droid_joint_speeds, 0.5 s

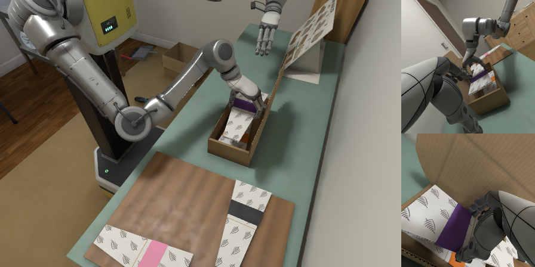R joints 45 17 -53 104 14 -97 65, 632 9 915, 0 0 -100, 100 3 0, 84, tips 11 2 134, 25 102 136, 7 101 135, -11 99 131. L joints 29 59 -15 104 114 -67 -51, 595 263 1002, 8 -41 -91, -16 89 -42, 104, tips 9 11 133, 25 -111 135, 6 -113 134, -11 -114 131. Torso joints 752. Base. Camera 771 -633 1525, -29 58 -76, 90 44 0

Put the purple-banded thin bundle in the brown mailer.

[0.01, -0.02, -0.01, -0.03, -0.01, 0.01, 0.01, 0.34, 0.000, 0.000, 0.000, 0.000, 0.000, 0.000, 0.000, 0.000, 0.000, 0.000, 0.000, 0.000, 0.00, 0.00, 0.00, 0.00, 0.00, 0.00, 0.00, 0.00, 0.000, 0.000, 0.000, 0.000, 0.000, 0.000, 0.000, 0.000, 0.000, 0.000, 0.000, 0.000, 0.001, 0.000, 0.000, 0.000]
